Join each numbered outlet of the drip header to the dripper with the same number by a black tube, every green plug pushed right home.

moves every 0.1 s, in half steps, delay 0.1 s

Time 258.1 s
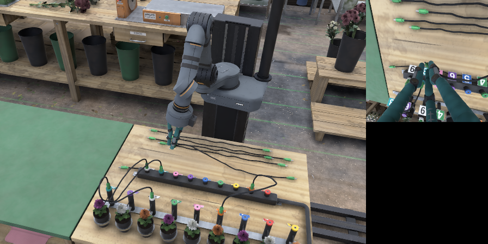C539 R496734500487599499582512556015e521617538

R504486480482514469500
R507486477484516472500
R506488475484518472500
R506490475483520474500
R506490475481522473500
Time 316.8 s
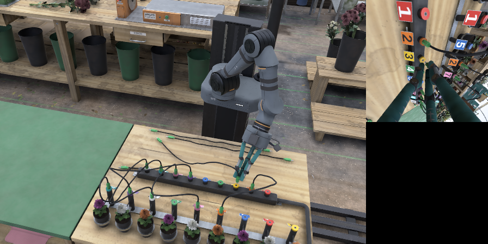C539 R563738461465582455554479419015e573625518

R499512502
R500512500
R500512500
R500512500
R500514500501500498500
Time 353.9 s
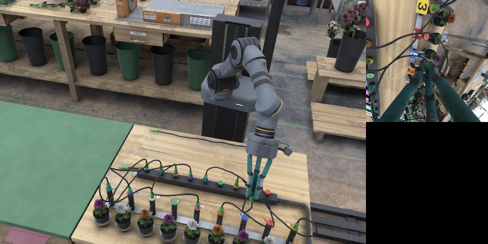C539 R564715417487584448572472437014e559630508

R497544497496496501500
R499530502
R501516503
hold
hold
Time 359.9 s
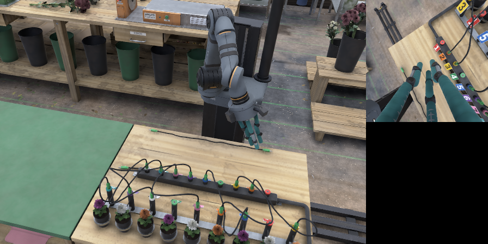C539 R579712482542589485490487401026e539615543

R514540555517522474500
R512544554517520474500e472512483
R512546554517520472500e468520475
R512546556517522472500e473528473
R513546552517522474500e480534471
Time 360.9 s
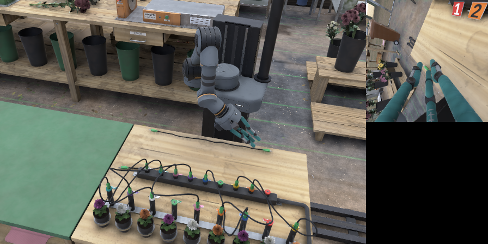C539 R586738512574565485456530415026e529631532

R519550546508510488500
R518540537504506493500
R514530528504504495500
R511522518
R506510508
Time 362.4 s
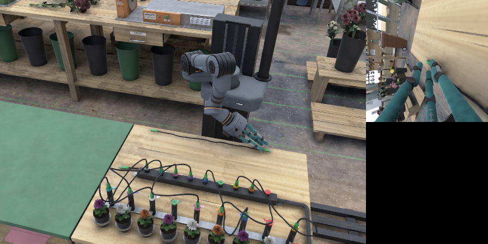C539 R602755522580557482453541422026e546654528

R518520495
R513518500
R507512498
hold
R504508499502500501490
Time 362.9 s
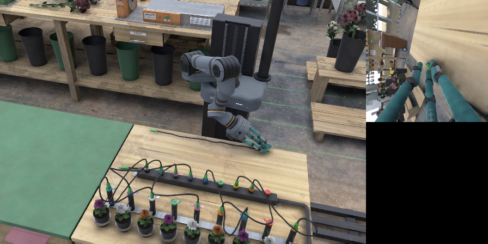C539 R604757522580557481453541422026e548657528

R504508499502500501490
R504508499500500500490
R507506504500498500480
hold
hold
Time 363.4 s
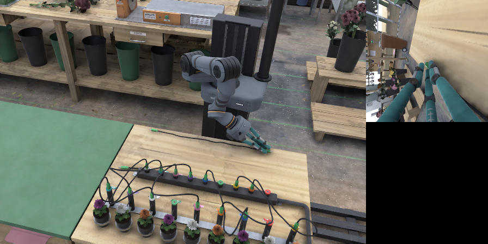C539 R604758521580557481452541422016e549657528

hold
hold
hold
hold
hold
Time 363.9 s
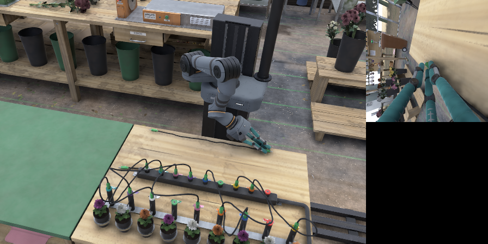C539 R604758521580557481452541422015e549657528

hold
R499494491503500505500
R494482479503500511500
R488468465505500518500
R484458457506498523500e476412530
R481454454506496527500
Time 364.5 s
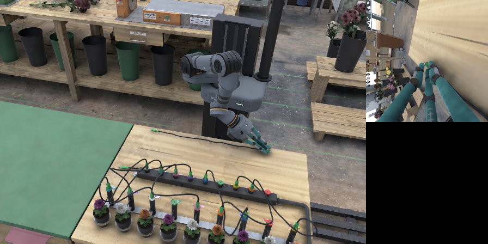C539 R603754517576563483450539423015e548649527

R474452456504496533500
R474460463505494537500
R475468467505492537500
R475472473503490537500
R474476477501490536500e525454499
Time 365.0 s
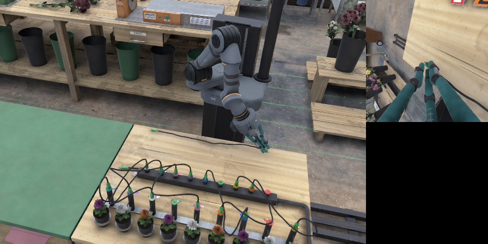C539 R597743507555583490444528422015e545626533

R477482478501490532500e530464499
R479482479501490530500e537470497
R480486483501490530500e544478501
R478488485501488530500e544484505
R471488485501486532500
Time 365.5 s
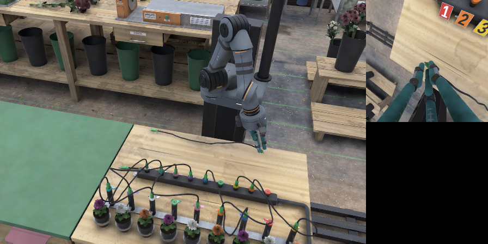C539 R591736500531595495446513417015e553617533

R466486481499484535500
R463484476499484535500
R462486474498482535500
R460486473498480535500
R460488473496478534500
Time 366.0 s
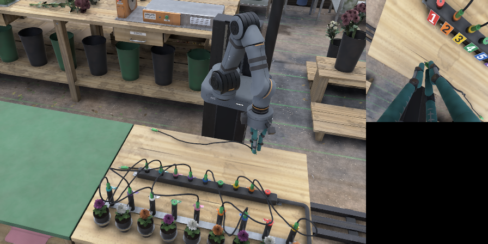C539 R583732494504600496456498410015e562615533

R460488473496476532500
R458490472497474530500
R457490470496474528500
R457492470494474527500
R457494470494472525500
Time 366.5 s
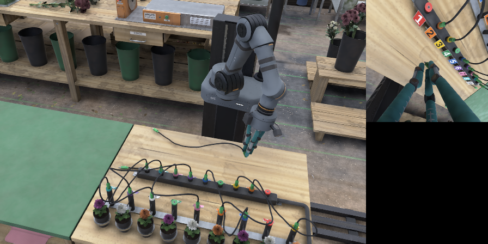C539 R573729486479597490479485403015e568616531

R459496470493470523500
R458496468493468521500
R458498468494468519500
R458498466493468517500
R458500466493466515500
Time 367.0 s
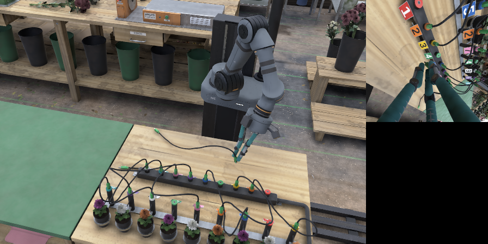C539 R562728477465591476510478403015e568617529

R460502467494466513500
R460508467492466512500
R462514467493468510500
R471526472496472507500e467516477
R480534477497476503500e470524474
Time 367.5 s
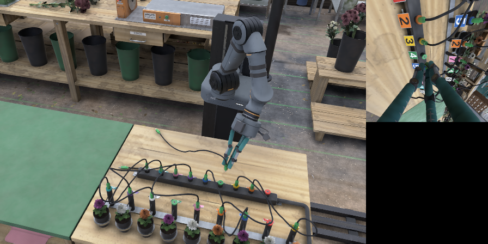C539 R551729468465584459542475413015e563618527

R488532484497484501500e481522480
R494522492500492500500e490516486
R499510497500496500500e495508494
Re498502499
R500500500
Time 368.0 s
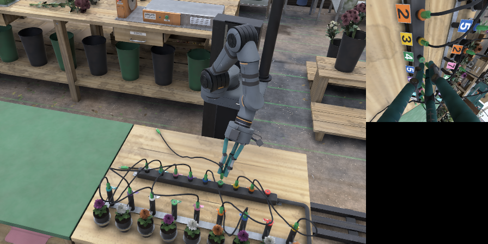C539 R548736464469583454553475419015e558622522

hold
R500502500
R497508501499500502500
R496516501497500501500
R497516501e497516495
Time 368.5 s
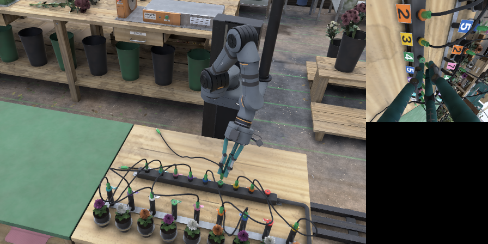C539 R548737464469583454553475419015e558623522

R500512500e497514497
R499512502e497510497
R500512500e497510497
R500514500503500499500e497510495
R500516500e497510495
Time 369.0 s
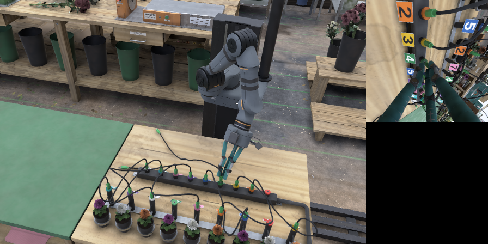C539 R548741464468582453553474419015e558626521

R499524502505500497500e497514491
R499528502507500498500e497516489
R497534501509498497500e495518484
R497538501e494520486
R497534501509500497500e493518489
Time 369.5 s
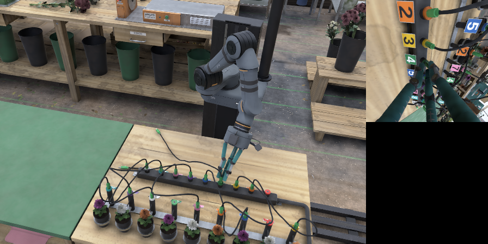C539 R548743464469583453553475419015e558629520

R497536501510500495500e495516484
Re495512484
R497534501509498497500
R498524499506498500500
R498514499504498499500
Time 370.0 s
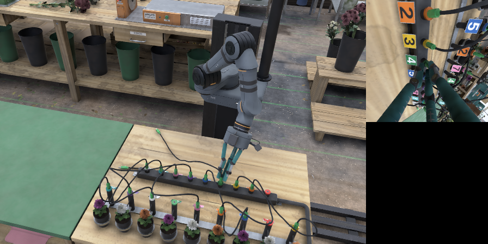C539 R548743465469583453553474419015e557629521

R498504499502500501500e494504506
R499498497499500502500
hold
hold
R499500497499500502511
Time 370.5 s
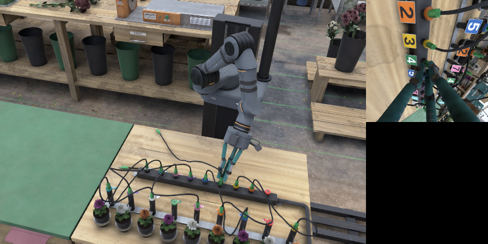C539 R548743465468582453553474419015e556630522

R498502499
R498502499500500500500
R500498500
R504488508e496494513
R507476517502498501500e492484527
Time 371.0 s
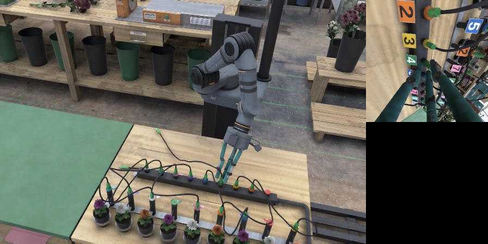C539 R548743464468582453553474419026e556630522

R505460531508496500500
R500450542515494500500
R486452550521490500500
R475460555529488501500
R465472552534486500500
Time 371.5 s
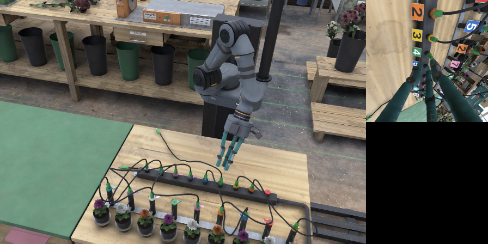C539 R548733473471586459557482420026e551620532

R462482547534484500500
R459486546534484500500
R457488545536484499500
R455490543536484499500
R456492541534484500500
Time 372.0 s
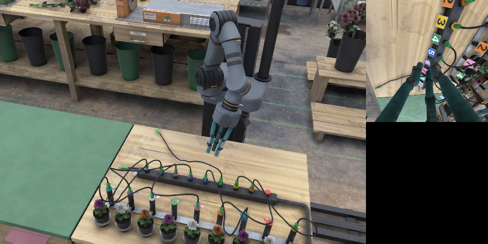C539 R537727486476595483569504427026e542615540

R455496543534482500500
R453496542534482500500
R453498542534484500500
R452502540534484500500
R452504540535482501500
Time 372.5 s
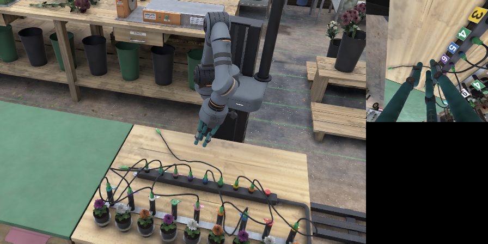C539 R525725498478597509579523443026e536617537

R450506541535482501500
R450508539534484500500
R450510539532484499500
R448514538534484500500
R446518538533482502500
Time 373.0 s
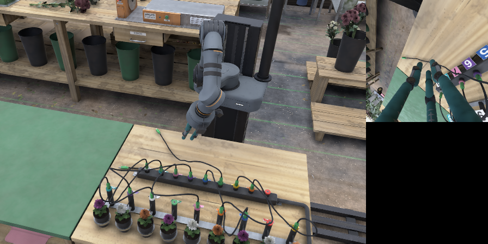C539 R512727508475590535587537466026e531621527

R447520536531482501500
R446522538532484499500
R444526537534484500500
R443532537534482500500
R446538540531484501500
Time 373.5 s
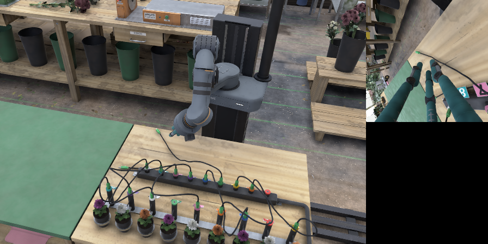C539 R497733519468576557590543493026e525631514

R448542545529484501500
R459546550525486499500
R475548553519488500500
R490544547511492499500
R498536541506496500500
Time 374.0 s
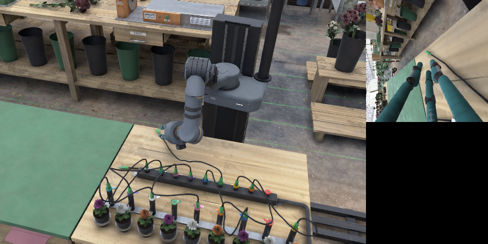C539 R485745531460560570590541516026e519646502

R501526530
R502518520500498500500
R503508511
hold
R501500498
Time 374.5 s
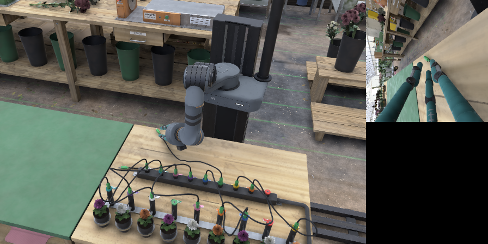C539 R485751539458557571589541519026e518651500

hold
hold
R500500500
R496502507
R490506520
R484510533
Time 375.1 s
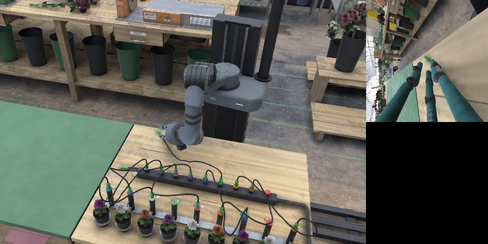C539 R485751539458558570589541519026e518651500

R479512542
R479514542
R484518531
R490520520
R491520514
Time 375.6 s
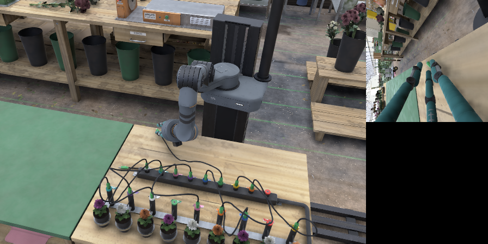C539 R480755549459557571589541519026e512654503

R495516511
hold
R499508504501500498490
R499508504501500498490
R499508504501500498490
